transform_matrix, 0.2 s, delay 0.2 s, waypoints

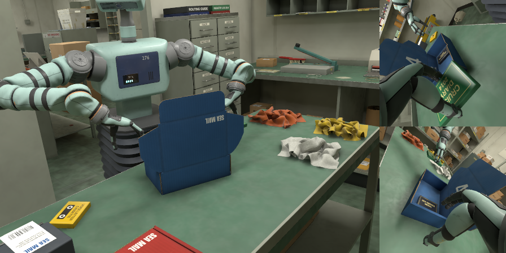R 422 -205 148, 0 16 -99, 45 88 14, 72, tips 12 -3 104, 17 81 105, 3 81 105. L 434 194 130, 20 3 -98, -15 99 0, 71, tips 13 2 105, 17 -82 106, 3 -81 105. Base. Camera 1337 -525 510, -81 49 -32, 53 84 -7
right matrix: -0.894 0.448 0.002 0.422 0.443 0.883 0.157 -0.205 0.068 0.141 -0.988 0.148; gripper: 0.072; thumb: 0.012 -0.003 0.104; index: 0.017 0.081 0.105; middle: 0.003 0.081 0.105
left matrix: -0.968 -0.149 0.204 0.434 -0.145 0.989 0.032 0.194 -0.206 0.002 -0.978 0.130; gripper: 0.071; thumb: 0.013 0.002 0.105; index: 0.017 -0.082 0.106; middle: 0.003 -0.081 0.105
base: 0.000 0.000 0.000

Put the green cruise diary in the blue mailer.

right matrix: -0.894 0.448 0.003 0.423 0.442 0.883 0.158 -0.205 0.068 0.143 -0.987 0.149; thumb: 0.012 -0.004 0.104; index: 0.018 0.082 0.105
left matrix: -0.976 0.017 0.215 0.456 0.016 1.000 -0.004 0.098 -0.215 -0.001 -0.977 0.130; gripper: 0.057; thumb: 0.013 -0.012 0.106; index: 0.017 -0.077 0.107; middle: 0.004 -0.075 0.105
